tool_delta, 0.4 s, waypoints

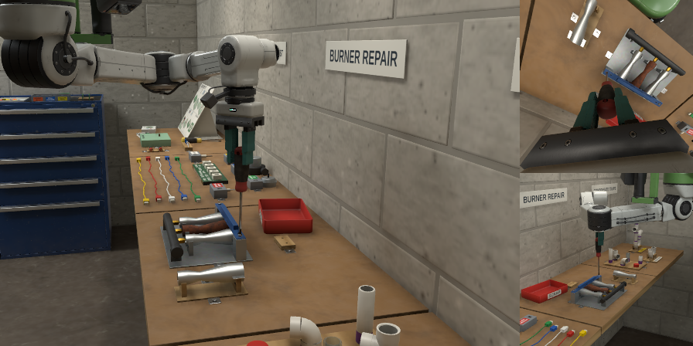R -42 239 1134, 0 100 0, -84 0 55, 31. Base. Camera 481, 0 23 97, 100 -1 0

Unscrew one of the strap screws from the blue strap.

R499498502500499413469 B500500500
